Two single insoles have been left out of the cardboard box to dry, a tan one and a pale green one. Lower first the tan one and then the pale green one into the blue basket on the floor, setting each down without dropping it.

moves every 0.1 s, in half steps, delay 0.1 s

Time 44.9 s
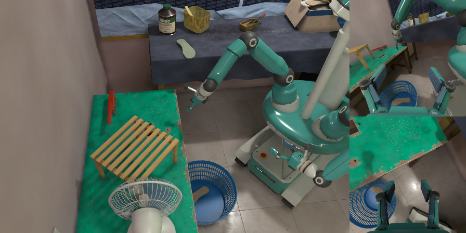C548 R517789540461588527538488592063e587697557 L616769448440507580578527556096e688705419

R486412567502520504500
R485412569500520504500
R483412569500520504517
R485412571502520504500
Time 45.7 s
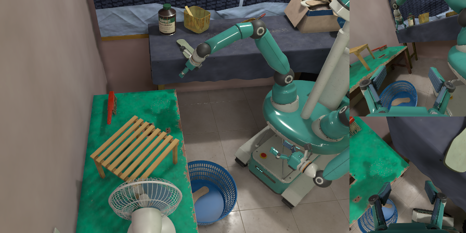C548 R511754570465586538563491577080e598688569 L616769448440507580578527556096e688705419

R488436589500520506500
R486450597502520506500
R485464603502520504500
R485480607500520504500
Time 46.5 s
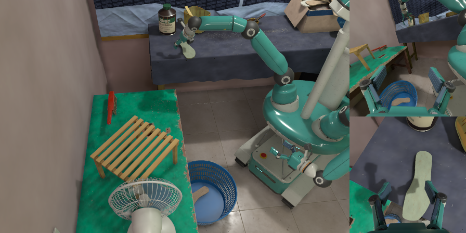C548 R505738616473584547584497554080e593695579 L616769448440507580578527556096e688705419

R494512586502514504500
R498510564502510504500
R499508540500508504500
R501500518
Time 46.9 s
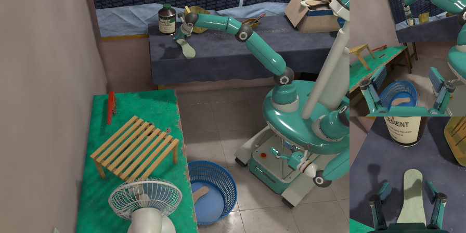C548 R504741633475583549589500545080e587703584 L616769448440507580578527556096e688705419

hold
hold
hold
R502500500
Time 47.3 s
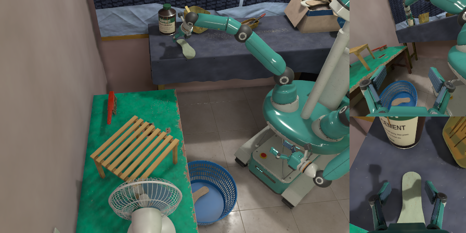C548 R504741634475583550590500544080e587704585 L616769448440507580578527556096e688705419

R508500501502504500500
R512502501502506500500
R510502499500504500500
R510504501498504498500
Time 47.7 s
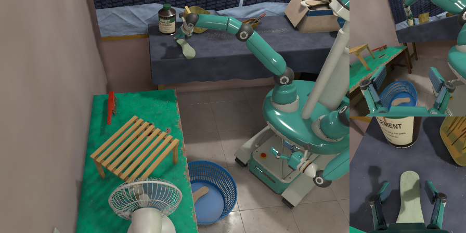C548 R506742634477583551591500542080e588702585 L616769448440507580578527556096e688705419

R508506501500504498500
R508508501500504500500
R508506499500504500500
R508506501
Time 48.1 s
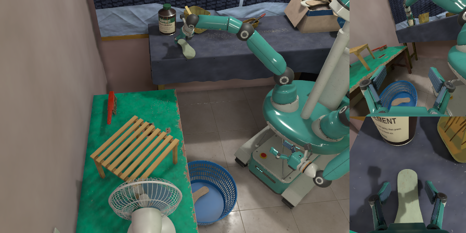C548 R508744634479583551592500539080e589701585 L616769448440507580578527556096e688705419

R504508500
R502508502
R500508502
R500510500
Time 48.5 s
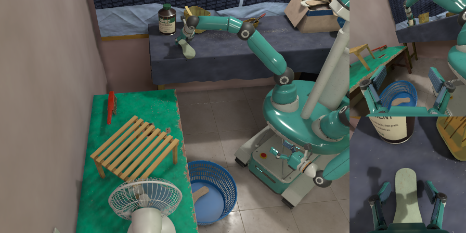C548 R508746634479583552592499538080e590701585 L616769448440507580578527556096e688705419

R500510500
R500508500
R500508500
R500498500
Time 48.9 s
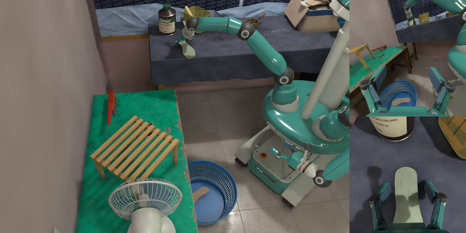C548 R508748634479583552592500538080e590701585 L616769448440507580578527556096e688705419

hold
hold
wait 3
R502496500500500500482
R502490500
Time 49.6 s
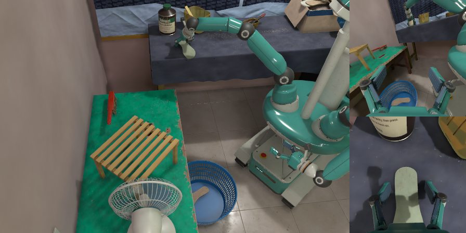C548 R508748634479583552592499538080e590701585 L616769448440507580578527556096e688705419

R500484502500500500468
R500488502
hold
hold
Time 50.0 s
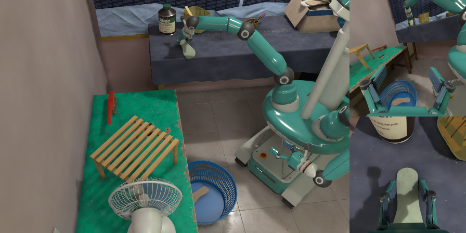C548 R508746634479583552592499538054e590701585 L616769448440507580578527556096e688705419

hold
hold
R503486484500496500495
R504474464500492500500
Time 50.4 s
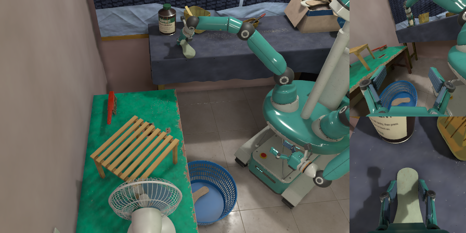C548 R508746634479583552592499539052e590701585 L616769448440507580578527556096e688705419

R506464440500486502500
R507464420500482500500
R510466404500478500500
R511472394498476500500
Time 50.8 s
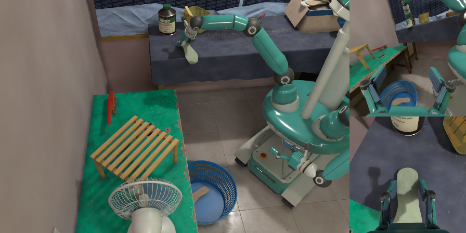C548 R509739619473583549587500549051e595694581 L616769448440507580578527556096e688705419

R511478392498476500500
R511484390498478500500
R513496391498478500500
R515508391498476498500
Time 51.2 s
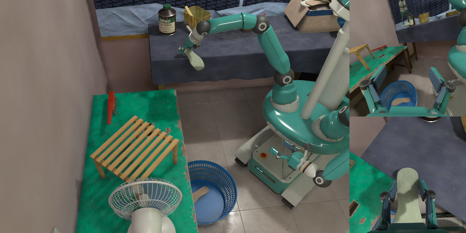C548 R512736598465583544578500562051e604686576 L616769448440507580578527556096e688705419

R515522395498476498500
R515534399498476498500
R516546403498476498500
R516556407498478496500
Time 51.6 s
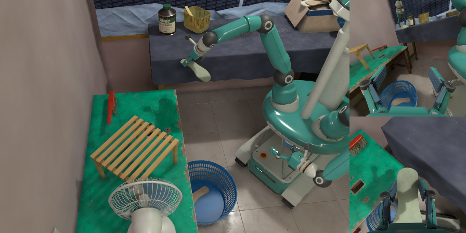C548 R515742572458583536564499577051e607683573 L616769448440507580578527556096e688705419

R516564411498480496500
R514568415498480496500
R515570419498478496500
R517572419496478496500
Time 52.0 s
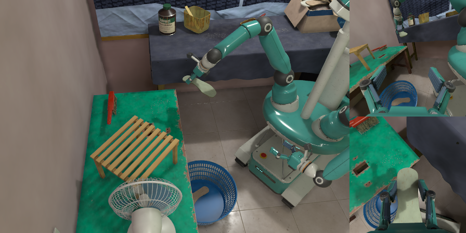C548 R518756552455585529551498586051e605684568 L616769448440507580578527556096e688705419

R517572421496480498500
R517572421498480498500
R517572421498478496500
R519574421498478496500
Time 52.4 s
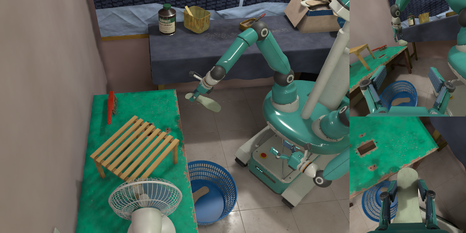C548 R522773535453586521537498593051e599687562 L616769448440507580578527556096e688705419

R519574421498478496500
R519572421500478498500
R519572423498478498500
R519574423498478496500
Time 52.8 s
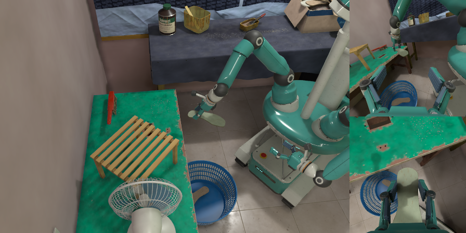C548 R526790517453587513521497598051e592693552 L616769448440507580578527556096e688705419

R515574423498478496500
R511574421498476498500
R507574422498476500500
R505574422498476500500
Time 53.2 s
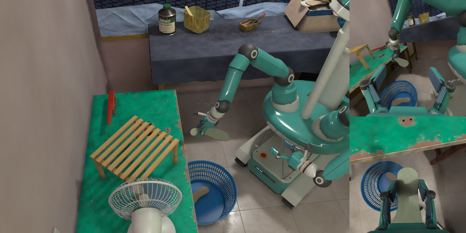C548 R529807500453588504504498600051e585702540 L616769448440507580578527556096e688705419

R501574422498476502500
R497574424498476502500
R493576423498476502500
R491576423498476504500
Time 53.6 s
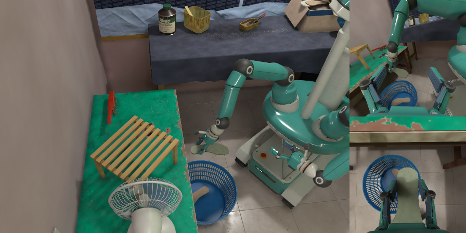C548 R529825482453588495486498599051e580717527 L616769448440507580578527556096e688705419

R491576423496476504500
R493574425496476506500
R494570431498478506500
R496562440498480506500
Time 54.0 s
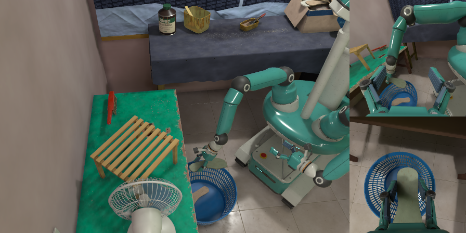C548 R527840468453587486470499596051e578735517 L616769448440507580578527556096e688705419

R497544456496484504500
R498526472496490504500
R497510488498494502500
hold
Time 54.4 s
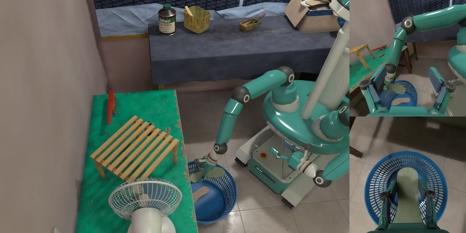C548 R527852457453585479459500591051e579748511 L616769448440507580578527556096e688705419

hold
hold
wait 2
R500502500 L500502500
R500512500e500516498 L500512500e500516500
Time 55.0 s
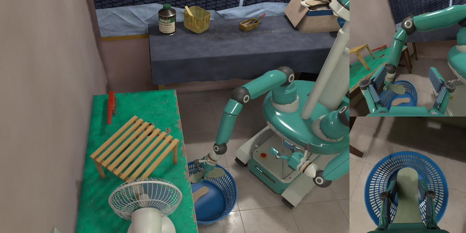C548 R527852457453586478458500591051e578748511 L616769448440507580578527556096e688705419

R500524500e500528500 L502524500e502528500
R500534500e500538500 L502534502e500538500
R500540500e500544498 L500542502e498544498
R502548502e500550498 L500548500e496548496
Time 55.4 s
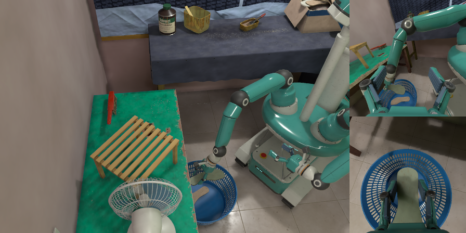C548 R527858457453585478458500591051e579754511 L616774448440507580578527556096e687711418

R500542500e500544498 L500542500e498544498
R500534500e500540498 L502536500e500540500
R500534500e500538498 L502536502e500540500
R500536500e500542498 L500538502e500540500
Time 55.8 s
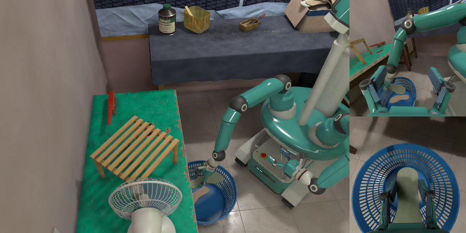C548 R527869457453586479458500591051e579764511 L616786448440507580578527556096e687720418

R500538500e500542498 L500540500e500542500
R500538500e500544498 L500540500e500542500
R500536500e500540500 L502536500e500540500
R500534500e500538500 L502532500e500538502
